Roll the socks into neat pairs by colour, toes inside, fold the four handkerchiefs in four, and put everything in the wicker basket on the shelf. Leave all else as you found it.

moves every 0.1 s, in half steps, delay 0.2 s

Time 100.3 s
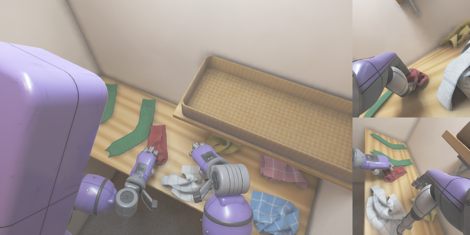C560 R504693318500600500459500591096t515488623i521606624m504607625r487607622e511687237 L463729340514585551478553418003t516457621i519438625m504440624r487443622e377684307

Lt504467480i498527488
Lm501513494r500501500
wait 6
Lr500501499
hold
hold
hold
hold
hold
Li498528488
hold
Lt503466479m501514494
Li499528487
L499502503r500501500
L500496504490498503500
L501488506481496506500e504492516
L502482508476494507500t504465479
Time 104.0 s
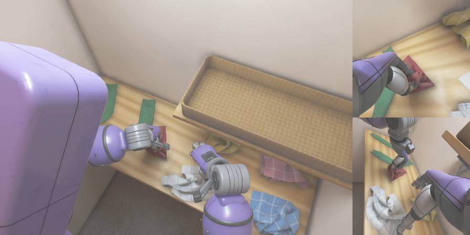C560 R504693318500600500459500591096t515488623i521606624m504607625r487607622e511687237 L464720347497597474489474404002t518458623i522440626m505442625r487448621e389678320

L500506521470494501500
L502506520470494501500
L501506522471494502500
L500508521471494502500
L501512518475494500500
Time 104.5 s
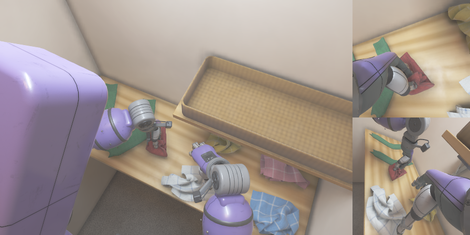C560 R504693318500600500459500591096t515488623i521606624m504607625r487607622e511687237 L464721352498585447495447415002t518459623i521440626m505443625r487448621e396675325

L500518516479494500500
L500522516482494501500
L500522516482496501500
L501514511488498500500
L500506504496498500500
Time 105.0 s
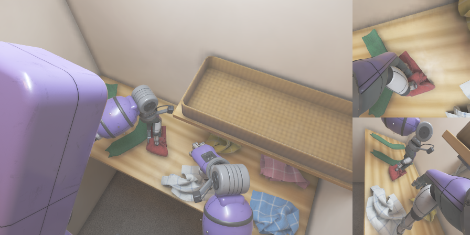C560 R504693318500600500459500591096t515488623i521606624m504607625r487607622e511687237 L464725356500572431500431428002t518459623i521440626m505443625r487448621e403672328

hold
hold
hold
hold
hold
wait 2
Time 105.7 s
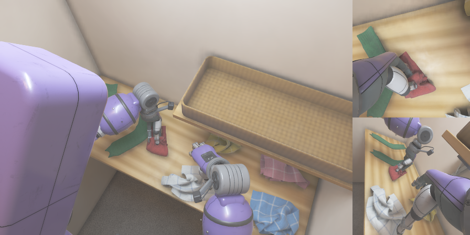C560 R504693318500600500459500591096t515488623i521606624m504607625r487607622e511687237 L464726356501570428501428430002t518459623i521440626m505443625r487448621e404671328

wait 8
Li498528487
L499498498t502471485i499522491m500510496r500498500
L501498497t499490496i499510496m500503498r500495500
L501498497t497504501i497501499m499499500r500493500
L501496497t496509501i495496500m499495500r500491500
L500496496t497507501i497499499m500497500r500496500
L500496496t498510500i498494499m500493500r500493500
Lt498505500i499498500m500498500r500498500
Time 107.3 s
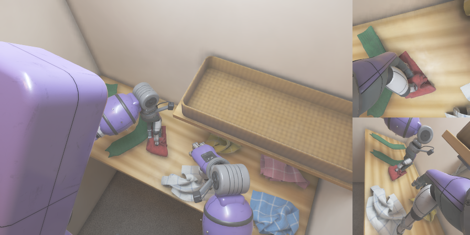C560 R504693318500600500459500591096t515488623i521606624m504607625r487607622e511687237 L464725356501570428501428430011t516466624i521439626m504440625r487440621e403672328

L500496504502500499500t500504500i501496500m500496500r500495500
L500496509503500501500
L501494513504500500500i501498500
L502496512504500500500i500498500m500498500r500498500
L501496513504500500500
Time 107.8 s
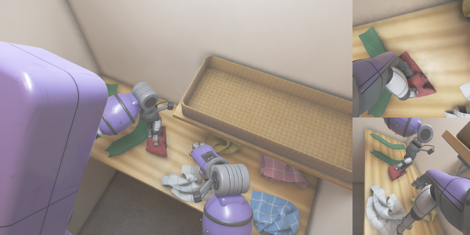C560 R504693318500600500459500591096t515488623i521606624m504607625r487607622e511687237 L464724356501571429501429429022t514472624i521435625m504435625r487434621e403671328

L501496513505500502500t500501500i500498500r500498500
L501496513505500502500m500499500
L501496511507500501500t500503500i500497500m500497500r500497500
L501488506516500500500
L499478503527500499500t501503500e471506498
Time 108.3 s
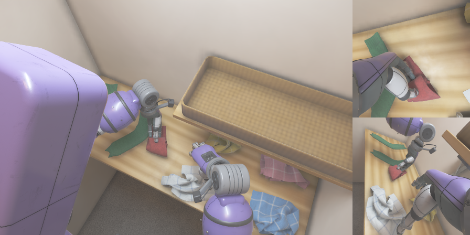C560 R504693318500600500459500591096t515488623i521606624m504607625r487607622e511687237 L465723360500574432501432426025t514473624i521433625m504433625r487432621e404670329

L499474498532500500500t501504500i500497500m500496500r500497500e466506496
L499474498532500500500m500498500
L501474497532500500500t500505500i500495500m500495500r500495500
L500476496532500500500t500502500i500497500m500498500r500497500
L499482487535502501500t500505500i500495500m500495500r500495500
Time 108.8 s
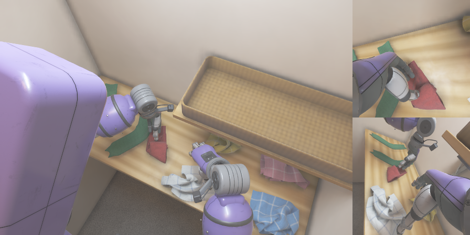C560 R504693318500600500459500591096t515488623i521606624m504607625r487607622e511686237 L465719361500587450501450413034t515478624i521429625m504428625r487428621e398671329

L500490475537502500500t500502500i500498500m500498500r500498500
L501494469537502500500t500505500i500496500m500495500r500496500
L500494468538502499500t500502500i500498500m500498500r500498500
L498494469539502501500t500505500i500495500m500496500r500495500
L497496467539502501500t500502500i500498500m500498500r500498500
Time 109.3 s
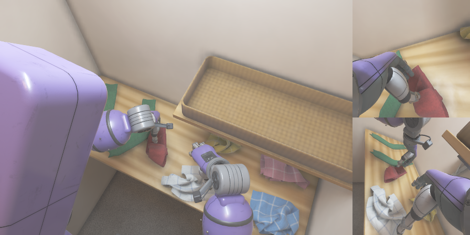C560 R504693318500600500459500591096t515488623i521606624m504607625r487607622e511686237 L465715358500598479500479402044t515482624i521424625m504423625r487423621e392675325

L498494469538502499500t500505500i500496500m500496500r500496500
L499496470537504500500m500497500
L499498482523502501500
hold
hold
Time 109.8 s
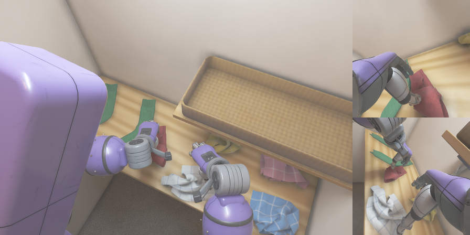C560 R504693318500600500459500591096t515488623i521606624m504607625r487607622e511686237 L464713352501599514498514401055t515488624i521418625m504418625r487418621e388679320

hold
L502508492503504501500t500502500i500497500m500498500r501497500
L504516482506508499500e492502498
L504522475509510500500t500504500i500496500m500496500r500496500
L502520476511510499500t500502500i500498500m500498500r500498500
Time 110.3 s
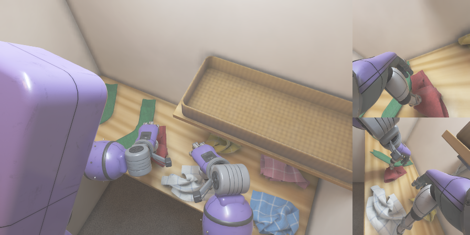C560 R504693318500600500459500591096t515488623i521606624m504607625r487607622e511686237 L465714350500598519496519402058t515490624i521416625m504417625r487416621e387679319

L504520475511510499500t500504500i500497500m500496500r500497500
L503522477509510500500
L502524483509508500500r500498500
L500524491506504499500
L500526496506504499500
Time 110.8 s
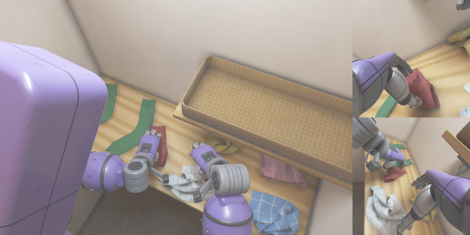C560 R504693318500600500459500591096t515488623i521606624m504607625r487607622e511687237 L465719345503596527488527404066t515494624i521413625m504412625r488412621e385681316

L500528496506504499500
L500528496506504499500
L498524497506502499500
L499516498
Lt500498500i500502500m500502500r500502500
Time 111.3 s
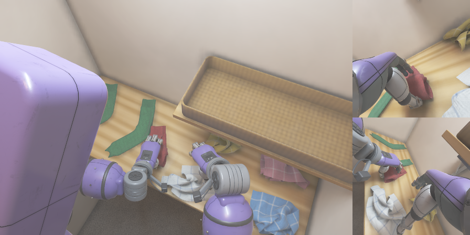C560 R504693318500600500459500591096t515488623i521606624m504607625r487607622e511687237 L466726343505594533485533407068t515495624i521412625m504412625r488411621e384682313

L499506503502500499500t501495500i500504500r500507500
L500506504504500500500t501489500i499508500m500504500
L498508505506500499500t502477498i499513499m500507499r500506500
L501506506506500499500t502468494i499519498m500511498r500505500
L501502506506500499500t502472493i500517497m500512498r500507500e503496505
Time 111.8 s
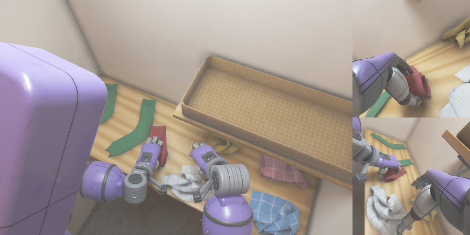C560 R504693318500600500459500591096t515488623i521606624m504607625r487607622e511687237 L466727343506594534484535408061t515491624i521416625m504414625r488416621e384682313

L501500506506500499500t501485496i500511498m500509499r500508500
L500500504506500499500t500501500i500501500m500503500r500504500
L499502503504500500500t499513504i500495502m500499501
L502502503504500500500t498521505i500490502m500496502r500497500
L500502504504500500500i501493502m500498502r500499500
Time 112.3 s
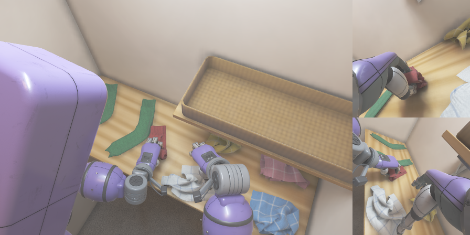C560 R504693318500600500459500591096t515488623i521606624m504607625r487607622e511686237 L466728345507592539485540410017t516463620i520433623m504427623r488426621e384682313

L500502504504500500500
L499502503504500500500t500503501i500502500m500502500r500503500
L499504503504500500500m500503500
L500506504504500500500t500499501i500504500m500503500
L501508506506500499500t500494499i500503499m500502499r500506500
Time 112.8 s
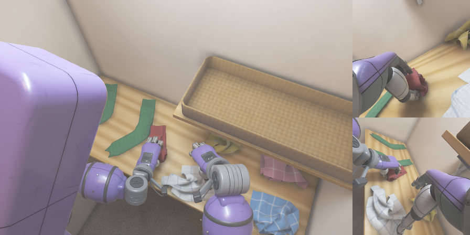C560 R504693318500600500459500591096t515488623i521606624m504607625r487607622e511686237 L466728346507590543485544411037t515478624i521426625m504425625r488425621e384682313

L501508506506500499500t502480495i500511498m500506498
L498508505507500501500t503466487i499520494m501511497r500506500
L500504504506500499500t504463482i499523492m501512496
L500502504508500498500t504471485i499519493m500511497r500504500
L502502503508500498500t503479490i500517495m500508498r500504500
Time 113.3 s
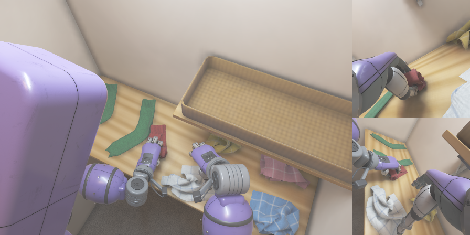C560 R504693318500600500459500591096t515488623i521606624m504607625r487607622e511686237 L466729347508588547485548413012t516461621i521437624m504432624r488432621e385683313

L502502503506500499500t504474487i500520493m500509498r500504500
L500504504506500499500t504473485i500522492m501510497r500504500
L500504504506500499500t504471484i499523491m500511497r500504500
L499504503506500499500i499524490m500512496r500504500
L500504504506500499500t504470483i499525490
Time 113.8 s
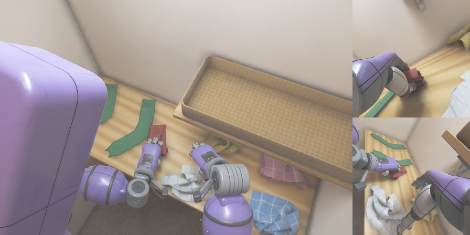C560 R504693318500600500459500591096t515488623i521606624m504607625r487607622e511686237 L466729348509585552486553416005t517457620i521437624m504437624r488437621e385683312

L500504504506500499500t504469482i500526490r500502500
L500502504m501512496r500502500
L499502503i504527489m501512495
L500502504t505468481m501513495r500502500
Li503528489r500502500
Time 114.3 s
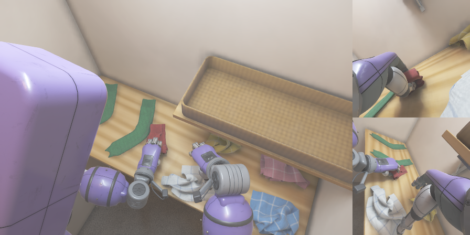C560 R504693318500600500459500591096t515488623i521606624m504607625r487607622e511686237 L467729349510582557486557419004t515457621i516437625m503438624r488441622e386683312

Li501528488
Lt505467480r500502500
Lm502513495
hold
hold
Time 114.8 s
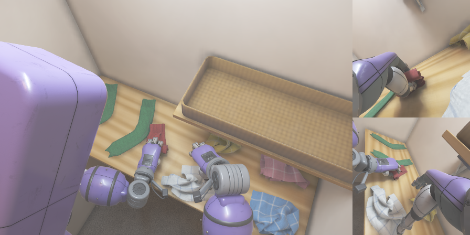C560 R504693318500600500459500591096t515488623i521606624m504607625r487607622e511686237 L467729350510582557486557419004t518457621i522437626m503439625r488443622e386683312

Lt503466480i497528488m500514494
hold
Lr500502500
Lt503465479i497529487
L501500502494498501500m501515494
L500494504481496504500r500502499
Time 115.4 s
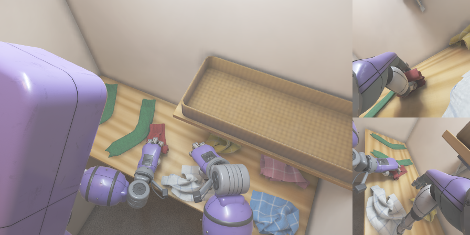C560 R504693318500600500459500591096t515488623i521606624m504607625r487607622e511686237 L467729350510582557486557419004t518457622i522437626m503439625r487444622e386683312

L501488506472496504500e499490519
L501486506468496504500i499530486
L501486506468494504500t504464478m502514493
L501486506469494506500r500501500
L502486508468496504500
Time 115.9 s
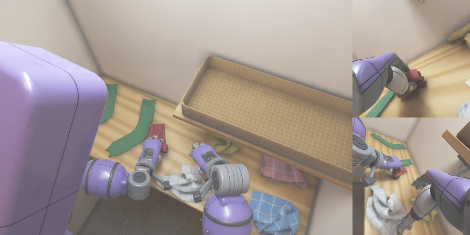C560 R504693318500600500459500591096t515488623i521606624m504607625r487607622e511686237 L467728350506591540488541409004t517458622i520437626m503440626r487446622e386682314

L503490510467496503500
L502490512465496504500
L501492511464496505500
L501492513463496503500e511484524
L501492513463496503500t504463477e512482525
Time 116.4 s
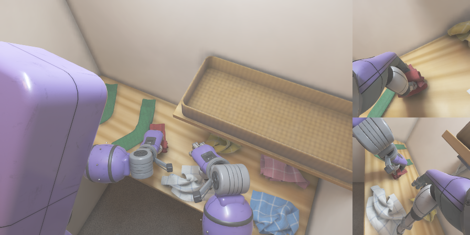C560 R504693318500600500459500591096t515488623i521606624m504607625r487607622e511686237 L467725351501600509491509401004t517458623i520438626m503440625r487446622e388679319

L499490514463496503500
L500490516463496503500i499529487r500501500
L501496513464496502500
L502500512467496503500
L501502513467496503500
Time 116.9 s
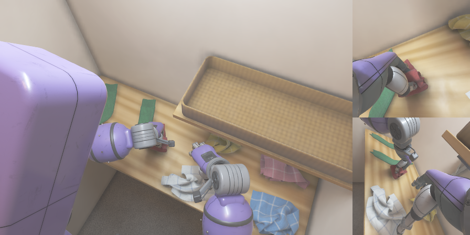C560 R504693318500600500459500591096t515488623i521606624m504607625r487607622e511686237 L467723353499597476494476403004t518459623i522439626m504441625r487446622e392676324

L499502514469496502500t504462476m501514493
L499504514469496502500
L502504515469496502500
L502504515468496500500
L501504513468498500500
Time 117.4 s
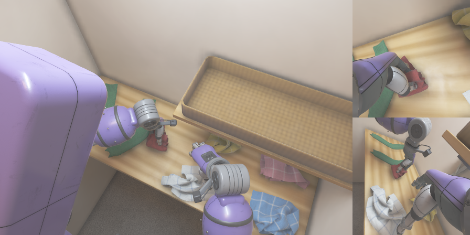C560 R504693318500600500459500591096t515488623i521606624m504607625r487607622e511686237 L467724355498588452497452412004t518459623i522439626m503441625r487447622e396673327

L499506514469498502500
L501508513470498501500
L501514513470496501500
L501516513470496501500t504461476
L500510512477498499500
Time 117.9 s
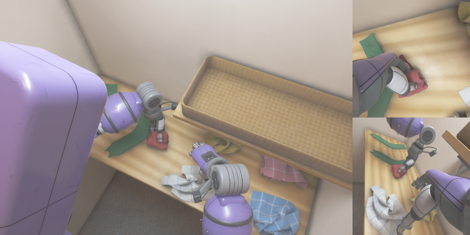C560 R504693318500600500459500591096t515488623i521606624m504607625r487607622e511686237 L467725358499571430499430429004t518459623i522439626m503441625r487447622e405669330

hold
L498502501r500501500
hold
L500502500
hold
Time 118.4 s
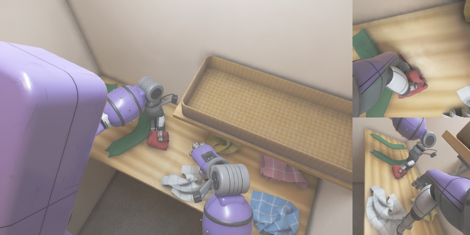C560 R504693318500600500459500591096t515488623i521606624m504607625r487607622e511686237 L467726359501562421500421438004t518460623i522440626m503441625r487447622e411665332

hold
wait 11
L499498498t503463479i497527488m501513495
Lt501477489i498518493m501507497r500497500
L500496496t498497499i499506498m501501500r500494500
Lt497505501i499501499m501499500r500493500
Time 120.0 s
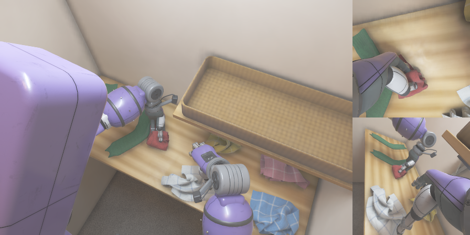C560 R504693318500600500459500591096t515488623i521606624m504607625r487607622e511686237 L467726359501562421500421438004t518460623i522440626m503442625r487447622e411665332

L501496497t497509501i499498499m501496500r500492500
L501496497t497505500i499500499m500499499r500497500
L500496496t498508500i499495500m500494500r500494500
L500496496t499505500i499497500m500496500r500498500
L500496496t499508499i500494500m500491500r500493500
